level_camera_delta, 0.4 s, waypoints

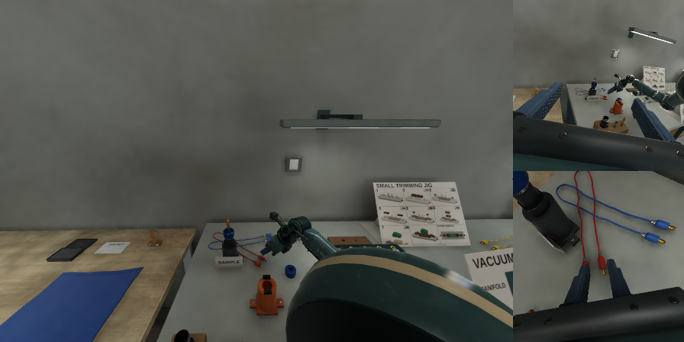R 40 521 560, -50 79 36, 59 1 81, 28. L -344 191 44, 39 7 92, 92 3 -39, 110. Base. Head -51 18. Camera 591, 0 32 95, 100 0 0

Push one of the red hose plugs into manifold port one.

R482538516501497500500 L500500500 B500500500
